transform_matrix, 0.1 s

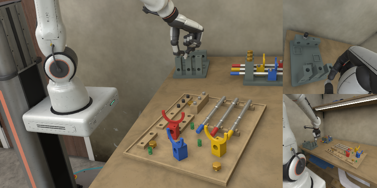R 474 294 121, -1 -2 -100, 62 79 -2, 2, tips 24 50 155, 26 81 158, 9 64 90, -15 61 80, -31 60 73. Base. Camera 766 -903 541, -36 83 -42, 93 34 -13
matrix: -0.786 0.618 -0.011 0.474 0.618 0.786 -0.021 0.294 -0.004 -0.023 -1.000 0.121; gripper: 0.002; thumb: 0.024 0.050 0.155; index: 0.026 0.081 0.158; middle: 0.009 0.064 0.090; ring: -0.015 0.061 0.080; little: -0.031 0.060 0.073
base: 0.000 0.000 0.000

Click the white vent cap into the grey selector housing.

matrix: -0.765 0.645 -0.002 0.477 0.645 0.765 -0.004 0.347 -0.001 -0.005 -1.000 0.120; gripper: 0.000; thumb: 0.026 0.063 0.149; index: 0.029 0.068 0.150; little: -0.030 0.059 0.073
